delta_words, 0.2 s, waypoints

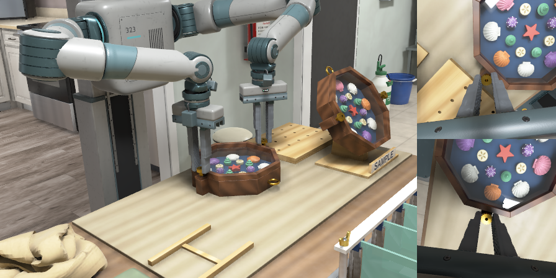R -43 481 1114, 0 100 0, 81 0 -58, 22. L 140 481 1305, 0 100 0, -98 0 -18, 20. Base. Camera 566, -2 34 94, 100 5 0

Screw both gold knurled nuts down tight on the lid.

R right 0 cw 4 close 12 L away 1 cw 23 close 10 B500500500
